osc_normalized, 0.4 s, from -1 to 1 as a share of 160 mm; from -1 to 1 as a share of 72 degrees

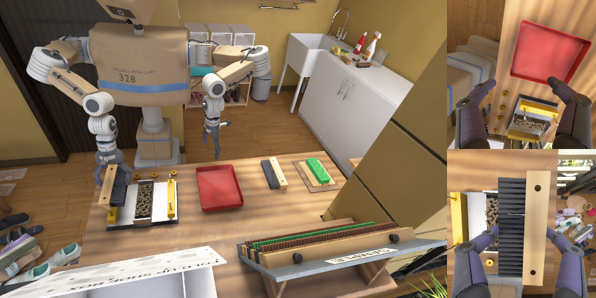R 499 -78 966, 29 2 -96, 6 -100 0, 74, tips 0 -45 146, 0 46 146. L 336 298 986, -1 0 -100, 92 39 -1, 90, tips 0 54 146, 0 -53 146. Base. Camera 1091 215 1689, -72 13 -68, 11 99 8

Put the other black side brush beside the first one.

[0.000, -0.010, -0.001, 0.002, 0.000, 0.000, 0.06, 0.000, 0.000, 0.000, 0.000, 0.000, 0.000, 0.000, -0.010, 0.003, 0.002, 0.000, 0.000, -0.44, 0.000, 0.000, 0.000, 0.000, 0.000, 0.000, -0.013, 0.301, 0.006]
